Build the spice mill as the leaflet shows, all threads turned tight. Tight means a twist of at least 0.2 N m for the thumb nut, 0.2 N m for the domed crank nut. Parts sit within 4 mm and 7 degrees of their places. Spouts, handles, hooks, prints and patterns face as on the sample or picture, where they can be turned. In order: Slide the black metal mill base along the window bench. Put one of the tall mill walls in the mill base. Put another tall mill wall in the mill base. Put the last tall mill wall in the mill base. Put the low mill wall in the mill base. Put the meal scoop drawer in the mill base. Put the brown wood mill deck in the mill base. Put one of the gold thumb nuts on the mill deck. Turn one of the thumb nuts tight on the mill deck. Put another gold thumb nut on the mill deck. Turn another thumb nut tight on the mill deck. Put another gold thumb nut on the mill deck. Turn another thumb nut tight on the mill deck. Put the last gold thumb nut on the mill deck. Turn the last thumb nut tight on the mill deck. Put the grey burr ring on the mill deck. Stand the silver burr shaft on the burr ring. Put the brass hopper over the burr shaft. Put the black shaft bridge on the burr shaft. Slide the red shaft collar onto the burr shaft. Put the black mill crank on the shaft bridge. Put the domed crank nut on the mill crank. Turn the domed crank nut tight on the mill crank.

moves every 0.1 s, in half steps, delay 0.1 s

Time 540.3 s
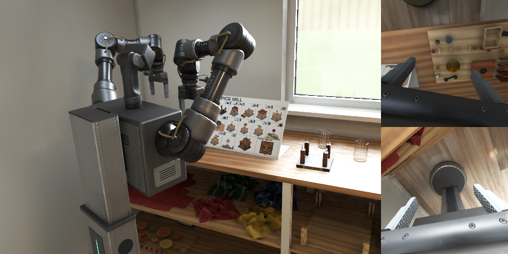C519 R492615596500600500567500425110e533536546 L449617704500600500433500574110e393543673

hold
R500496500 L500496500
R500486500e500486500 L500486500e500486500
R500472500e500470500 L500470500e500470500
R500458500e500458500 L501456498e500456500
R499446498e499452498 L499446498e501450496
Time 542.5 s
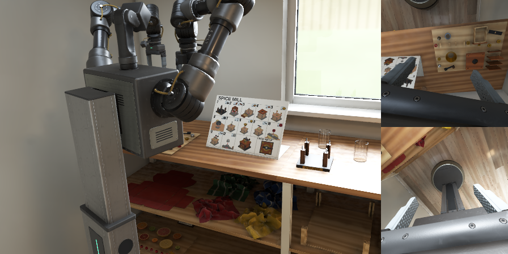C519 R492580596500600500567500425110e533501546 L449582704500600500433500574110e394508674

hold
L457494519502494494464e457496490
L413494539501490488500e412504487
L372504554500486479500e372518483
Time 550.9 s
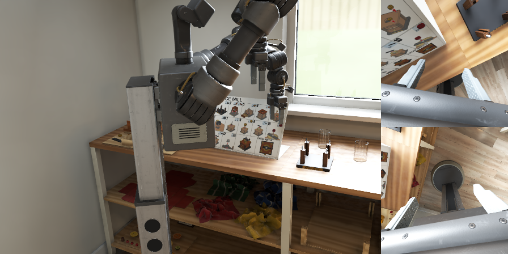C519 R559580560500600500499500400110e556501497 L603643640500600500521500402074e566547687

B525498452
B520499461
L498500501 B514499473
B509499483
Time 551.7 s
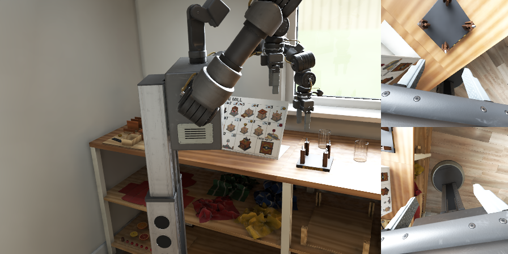C519 R566580552500600500489500401110e556501488 L617643627501600500511500401074e590547674

hold
hold
hold
hold
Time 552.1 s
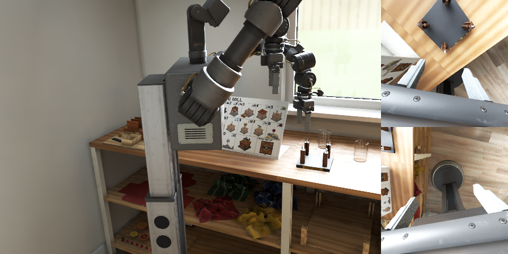C519 R566580551500600500488500401110e556501488 L618643626500600500511500401074e591547674

L502502501500502500500 B500500500
L519514499500514500500
L540530497500528500500
L562546493500544500500
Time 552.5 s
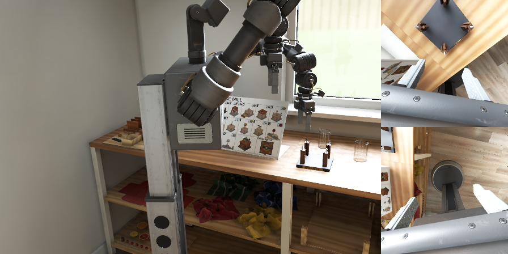C519 R566580551500600500488500401110e556501488 L621645626500600500502500400074e592549672

L578558492500556500500e534548462
L581562493500560500500e536552454
L576558495500556500500e534556454
L562544495500544500500e526546462
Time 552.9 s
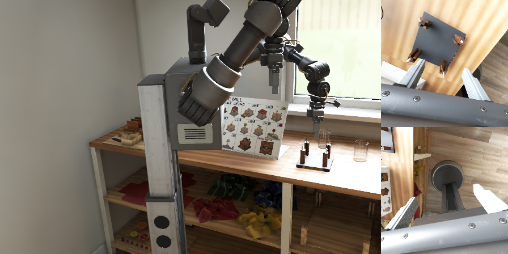C519 R566580551500600500488500401110e556501488 L637657624500600500465500406074e599558663

L543532496501532498500e516534475
L524518497499518498500
hold
hold
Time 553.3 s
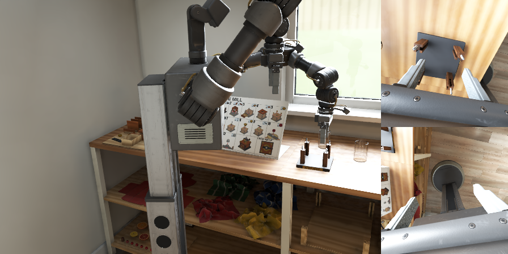C519 R566580551500600500488500401110e556501488 L642661624500600500451500413074e601563660

hold
hold
L497502510
L492506521502498501500
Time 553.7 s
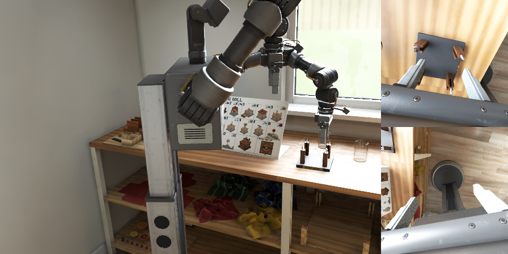C519 R566580551500600500488500401110e556501488 L642662625500600500452500412074e601563660

L491508524502496501500
L492510521
L495512515
L497516510
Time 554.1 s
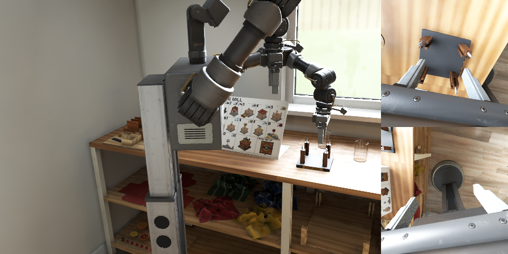C519 R566580551500600500488500401110e556501488 L641663628500600500453500412074e600564663

L499528502
L498540499
L498546499
L500544500
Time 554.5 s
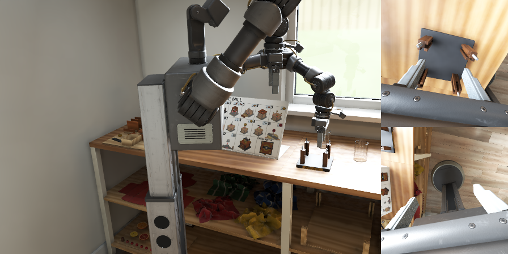C519 R566580551500600500488500401110e556501488 L640670629500600500453500412074e601568663

L502540501
L500540500
L500536500500498500500
L498534499
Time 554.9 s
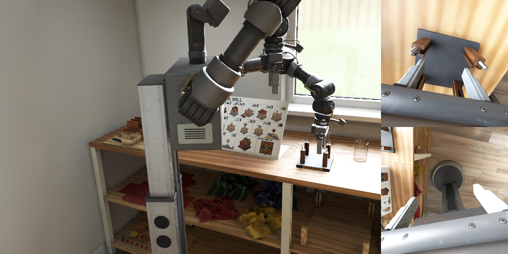C519 R566580551500600500488500401110e556501488 L641678629500600501453500412074e602574661

L500530500
L500526500
L500520500
L500516500
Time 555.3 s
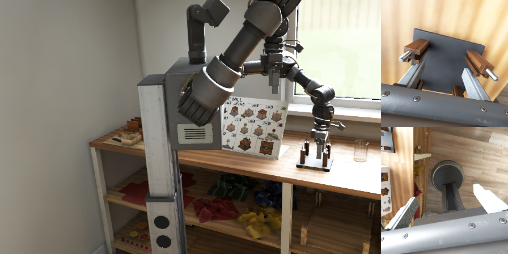C519 R566580551500600500488500401110e556501488 L641683629500600500454500411074e602578660

hold
hold
hold
L518500489
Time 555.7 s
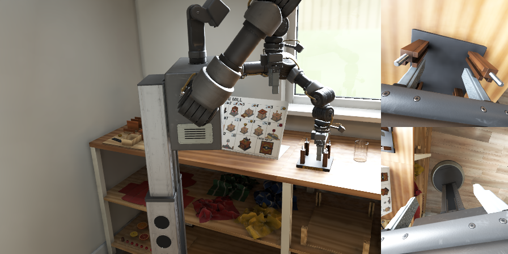C519 R566580551500600500488500401110e556501488 L641684629500600500454500411074e602578660

L537500480
L550500473
L559498469e516522446
L562500466499500498500
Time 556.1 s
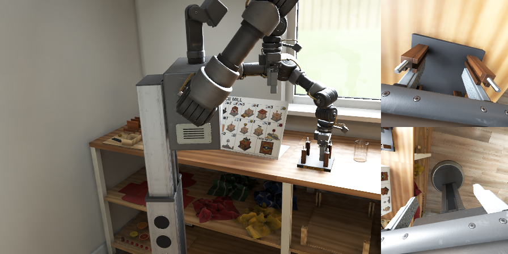C519 R564579552500600500489500401110e556501488 L646685626500600501454500411074e604581653

L558498465
R510504493 L541496473
hold
hold
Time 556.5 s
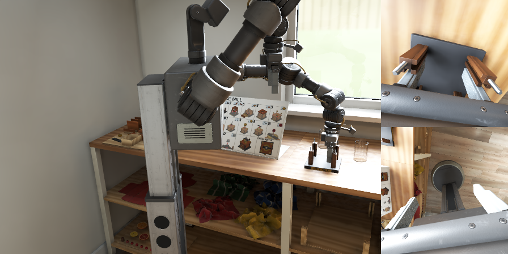C519 R566580552500600500488500401110e556501487 L651685624500600500454500411074e605583648

hold
L510496493
hold
hold
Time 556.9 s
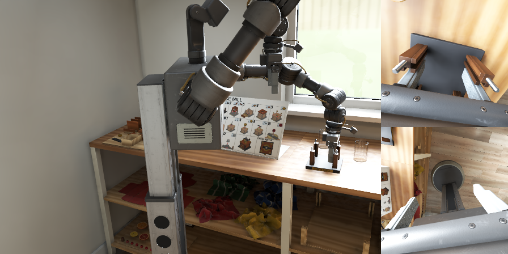C519 R566580551500600500488500401110e556501487 L652685623500600500453500411074e606583647

L498498499
L488498505
L486498506
R499500502 L490498507
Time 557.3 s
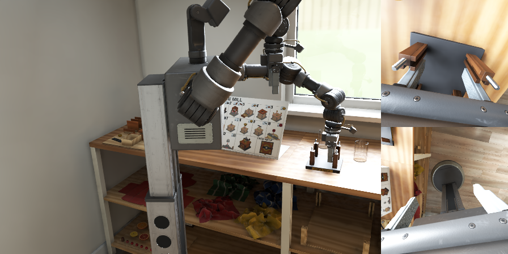C519 R566580551500600500488500401110e556501487 L651685623500600500453500412074e605582650

hold
hold
hold
L501474498499500502460
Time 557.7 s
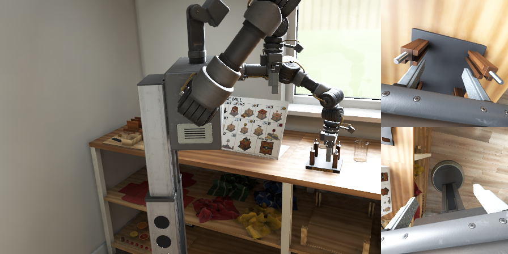C519 R566580551500600500488500401110e556501488 L650684624500600500454500411074e605582651

R501500498 L501446498499500502460
L501412498500500500460
L492398500500498500460
L470406504500482500468
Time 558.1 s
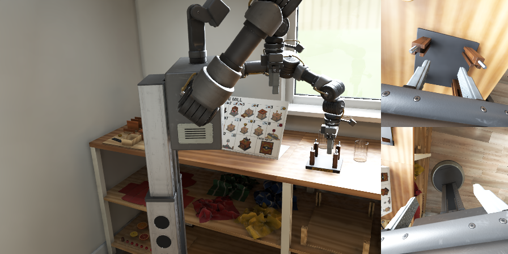C519 R566580551500600500488500401110e556501488 L649667624500600500455500411035e604572654

L444432506500468500500
L437462509500464500500
L448482508500468500500
L469494506499480502500
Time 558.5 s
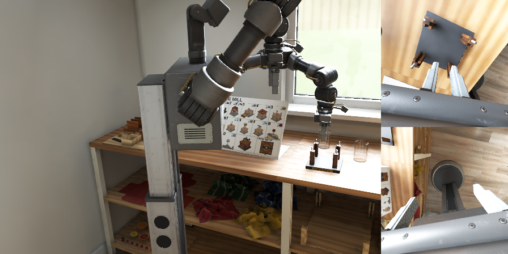C519 R566580551500600500488500401110e556501488 L639660625501600500474500403024e600567665

L489498501
hold
hold
hold
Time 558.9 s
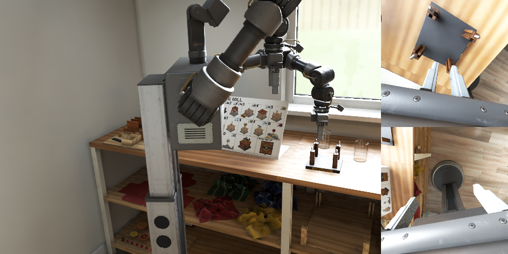C519 R566580551500600500488500401110e556501488 L638660625500600500477500403024e599567666

L498500501 B498500500
B491500501
B481500501
B470500502
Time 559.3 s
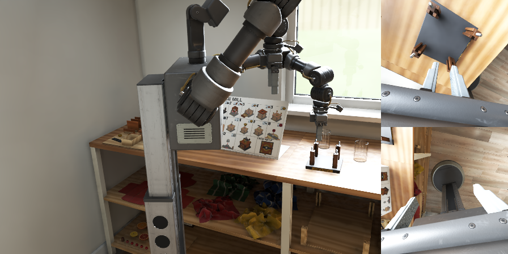C519 R564580552499600500489500401110e553501488 L635661627499600500477500403024e595567667

B461500502
B453500503
B446500503
B439500504
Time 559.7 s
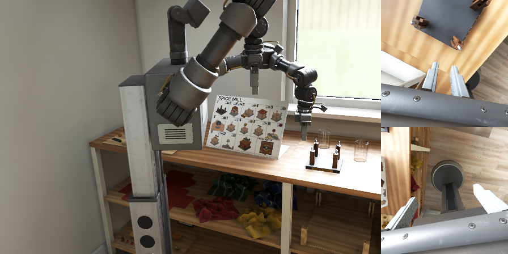C519 R543580555500600500490500401110e534501491 L614660630500600500478500402024e575567670

B436500505
B432500506
B431500506
B431500506
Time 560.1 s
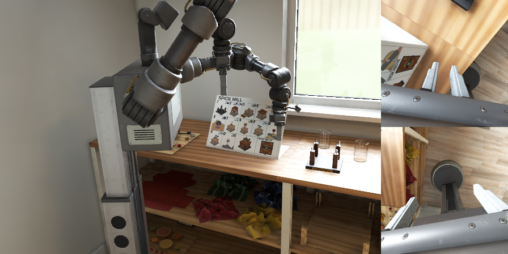C519 R515580559500600500491500400110e507501495 L584660635500600500480500402024e545567674

B434500506
B437500505
B442500505
B447500505
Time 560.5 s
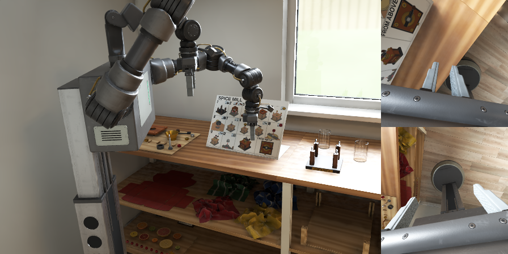C519 R487580562500600500492500400110e480501498 L556660639500600500481500402024e516567678

B456500504
B464500503
B473500502
B483500502
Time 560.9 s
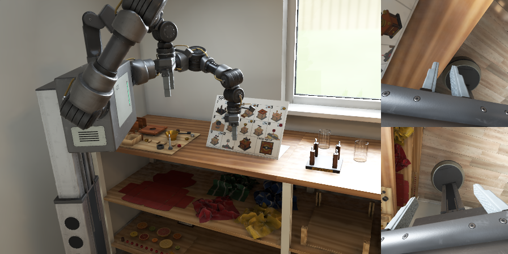C519 R470580564500600500493500400110e465501500 L539660642500600500482500402024e499567680

hold
B499500507
B501500518
L501502502 B500500533
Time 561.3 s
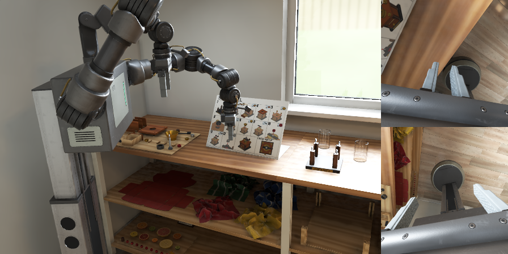C519 R470580565500600500496500400110e465501502 L536660645500600500484500401024e494567683

R496498505 B500500546
B500500557
L496498505 B500500565
L499500502 B500500572
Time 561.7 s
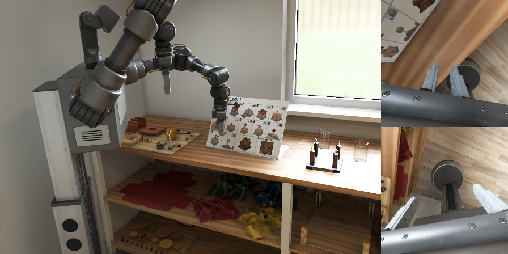C519 R470580579500600500512500401110e476501515 L522660668500600500501500400024e475567698

L500500500 B500500575
B500500577
L498500501500498500500 B500500574
B500500571
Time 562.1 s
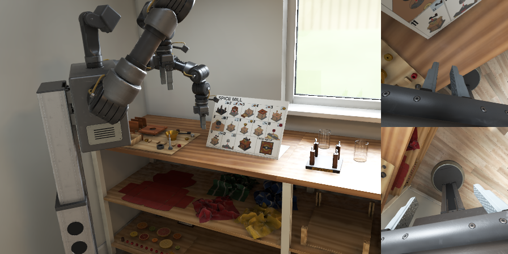C519 R466580598500600500536500407110e487501535 L495660698500600500526500403024e445567714

B500500565
L501498498 B500500555
B500500544
L504498495 B500500532
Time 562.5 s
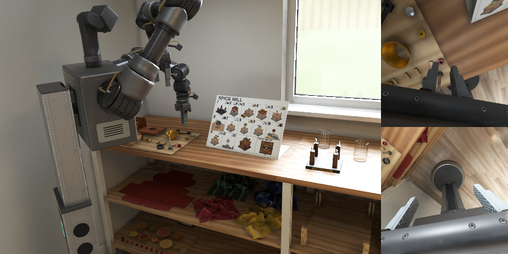C519 R462580609500600500549500413110e492501552 L476660712500600499540499408024e421567721

B500500519
hold
R503500497 L503500497502502501500
hold
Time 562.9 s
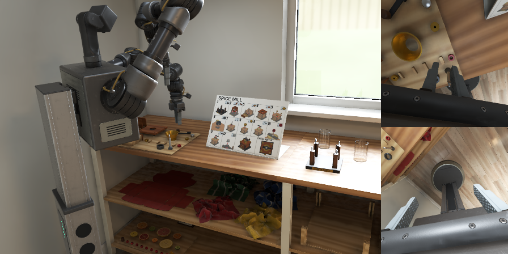C519 R461580611500600500552500415110e493501555 L471660714500600500543500410024e416567722

hold
hold
hold
L485500531498480499500
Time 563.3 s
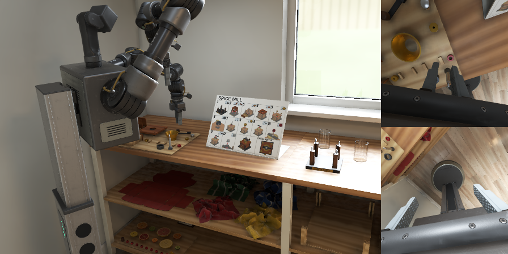C519 R461580611500600500552500415110e493501555 L472660714500600500542500409024e417567722

L467502561498458499500
L445504596498434499500
L432506611500422500500
L419506618500416500500
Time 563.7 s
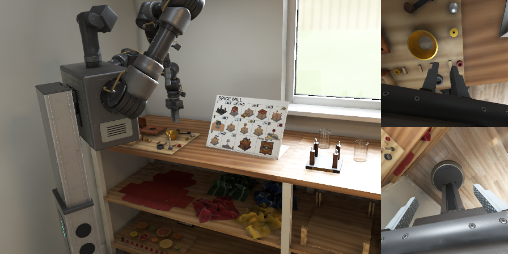C519 R461580611500600500552500415110e493501555 L463661730500600499573499432024e406569727

L414504614500418500500
L405502612500416500500
L401502604502418501500e428506517
L394504598502418501500
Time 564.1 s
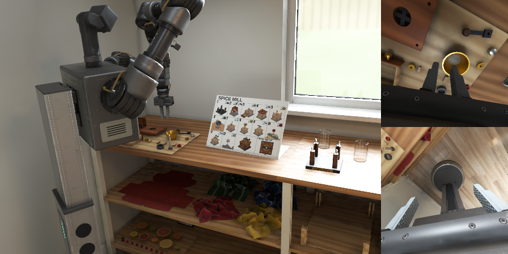C519 R461580611500600500552500415110e493501555 L445662752501600499598499482024e392572731

L391504595502420501500
L385506587500420500500
L383504580500422500500
L376504574499422502500
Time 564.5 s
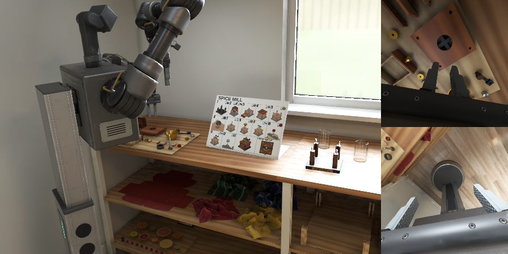C519 R461580611500600500552500415110e493501555 L423663770501600500593499536024e379574733

L375502570499424502500
L374502561500426500500
L378502554502430501500
L399504539502444501500
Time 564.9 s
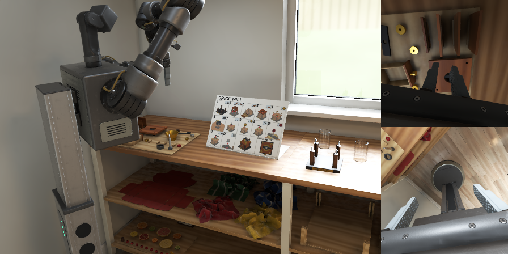C519 R461580611500600500552500415110e493501555 L399663783501600499564500577024e368577733

L425502528499458502500
L461500513499478502500
hold
hold
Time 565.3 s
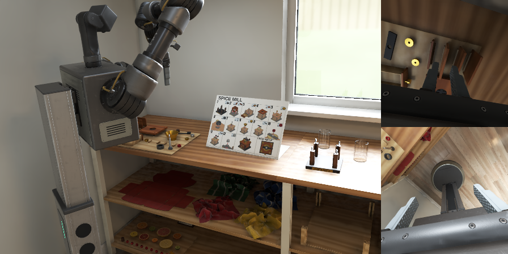C519 R461580611500600500552500415110e493501555 L389664787500600499548500588024e366578733

hold
hold
L496524505500502500500
L493548508500504500500
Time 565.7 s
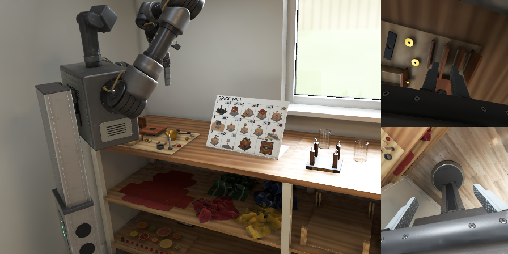C519 R461580611500600500552500415110e493501555 L389665787500600499548500588024e367578733

L494564507
L499564504
L499552502
L500538500
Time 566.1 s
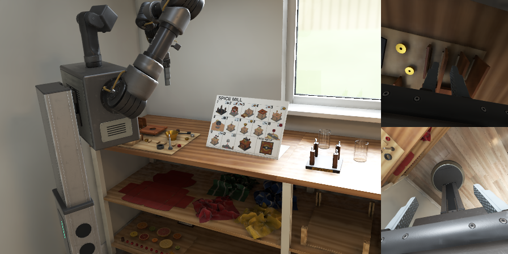C519 R461580611500600500552500415110e493501555 L388677788500600499549501587024e372586733

L500520500
hold
hold
hold
L500500500501500498476
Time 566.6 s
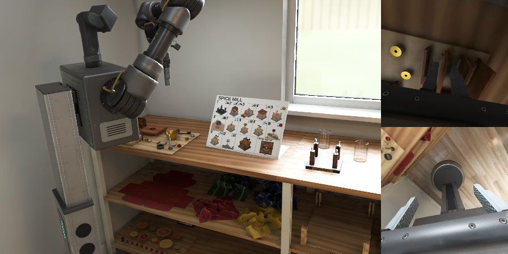C519 R461580611500600500552500415110e493501555 L388680788500600499549500587024e373588732

hold
hold
hold
hold
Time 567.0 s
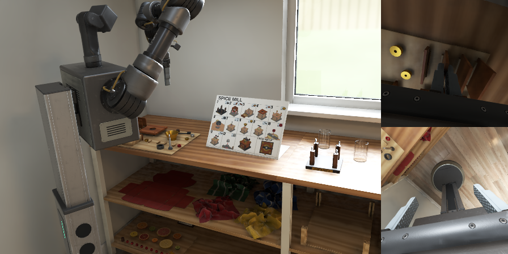C519 R461580611500600500552500415110e493501555 L388680788501600500549500587005e372588732

hold
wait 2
L501468498
L508438494e469450506
L535424475500492500500
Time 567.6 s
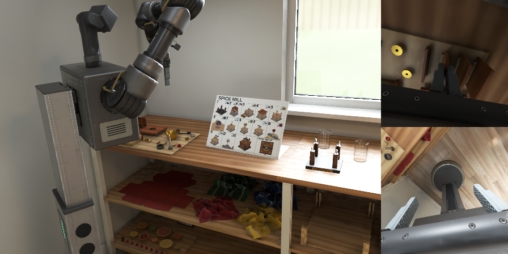C519 R461580611500600500552500415110e493501555 L388674788501600500549500587005e370584733

L566430453499484502500
L591442433499478502500
Re499500502 L600454423500476500500e496464501
L600462417500474500500e506460500
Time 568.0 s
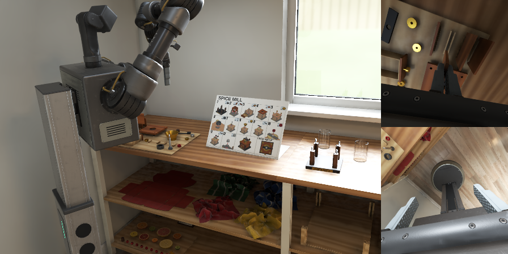C519 R461580611500600500552500415110e493501555 L403663776500600501538499593005e365576733

L595462409498474499500e519458499
L589462403498474499500e521462500
L586460400498472499500e527464500
L579460396498472499500e536462498
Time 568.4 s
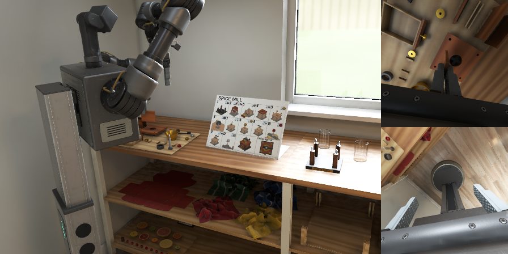C519 R461580611500600500552500415110e493501555 L423654756500600501518499598005e369568733

L576460391498472499500e538460497
L568460389498472499500e543456494
L562458387498470499500e546458493
L555458385498470499500e549452489
